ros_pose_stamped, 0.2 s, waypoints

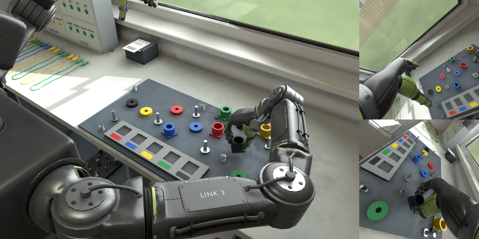R 548 -222 66, -1 -1 -100, 10 100 -1, 31, tips 15 23 124, 24 68 126, 6 70 125, -10 40 59, -21 39 54. L 491 84 425, 0 0 -100, -100 0 0, 96, tips 15 12 123, 21 -106 124, 4 -106 125, -13 -107 122, -28 -104 102. Base. Camera -62 -485 709, 59 48 -65, 61 -79 -2
right_pose: {position: {x: 0.5478, y: -0.2225, z: 0.0659}, orientation: {x: -0.048, y: -0.999, z: 0.003, w: 0.006}}
right_gripper: {position: 0.0309}
right_thumb: {thumb_x: 0.0151, thumb_y: 0.0231, thumb_z: 0.1242}
right_index: {index_x: 0.0239, index_y: 0.0681, index_z: 0.1259}
right_middle: {middle_x: 0.0059, middle_y: 0.0699, middle_z: 0.1251}
right_ring: {ring_x: -0.0096, ring_y: 0.0399, ring_z: 0.0588}
right_little: {little_x: -0.0211, little_y: 0.0395, little_z: 0.0535}
left_pose: {position: {x: 0.4907, y: 0.0838, z: 0.4252}, orientation: {x: 0.707, y: -0.708, z: -0.002, w: 0.001}}
left_gripper: {position: 0.0960}
left_thumb: {thumb_x: 0.0150, thumb_y: 0.0120, thumb_z: 0.1231}
left_index: {index_x: 0.0211, index_y: -0.1056, index_z: 0.1242}
left_middle: {middle_x: 0.0040, middle_y: -0.1062, middle_z: 0.1253}
left_ring: {ring_x: -0.0126, ring_y: -0.1069, ring_z: 0.1215}
left_little: {little_x: -0.0281, little_y: -0.1044, little_z: 0.1022}
base: {forward: 0.0000, left: 0.0000, turn_left: 0.000}

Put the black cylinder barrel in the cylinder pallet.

right_pose: {position: {x: 0.5167, y: -0.2065, z: 0.0751}, orientation: {x: -0.118, y: -0.993, z: 0.005, w: 0.006}}
right_gripper: {position: 0.0162}
right_thumb: {thumb_x: 0.0159, thumb_y: 0.0333, thumb_z: 0.1224}
right_index: {index_x: 0.0229, index_y: 0.0616, index_z: 0.1246}
right_middle: {middle_x: 0.0060, middle_y: 0.0657, middle_z: 0.1239}
right_ring: {ring_x: -0.0097, ring_y: 0.0405, ring_z: 0.0576}
right_little: {little_x: -0.0210, little_y: 0.0404, little_z: 0.0523}
left_pose: {position: {x: 0.4902, y: 0.0837, z: 0.4254}, orientation: {x: 0.707, y: -0.707, z: -0.002, w: 0.000}}
base: {forward: 0.0001, left: -0.0001, turn_left: 0.000}
